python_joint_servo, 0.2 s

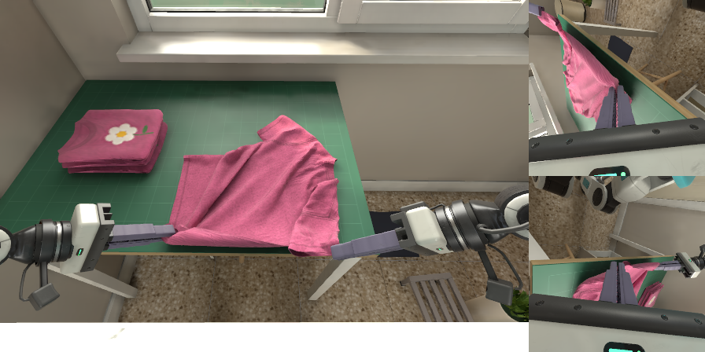R joints 27 81 -56 133 -78 42 -155, 286 -140 844, 3 72 -69, -13 69 71, 3. L joints -15 86 -26 127 104 -19 39, 341 206 800, 34 -67 -66, -37 55 -75, 4. Torso joints 335. Base. Head 0 55. Camera 142 0 1293, 57 0 -82, 0 -100 0
right.servo_j([0.477, 1.412, -0.979, 2.326, -1.363, 0.730, -2.706])
right.gripper.move(0.003)
left.servo_j([-0.261, 1.497, -0.454, 2.210, 1.821, -0.333, 0.681])
left.gripper.move(0.004)
torso.move(0.335)
base.move(0.000, 0.000, 0.000)
head.move(-0.001, 0.959)

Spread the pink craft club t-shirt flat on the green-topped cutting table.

right.servo_j([0.438, 1.414, -1.009, 2.340, -1.408, 0.685, -2.684])
right.gripper.move(0.000)
left.servo_j([-0.259, 1.478, -0.435, 2.181, 1.892, -0.386, 0.585])
left.gripper.move(0.000)
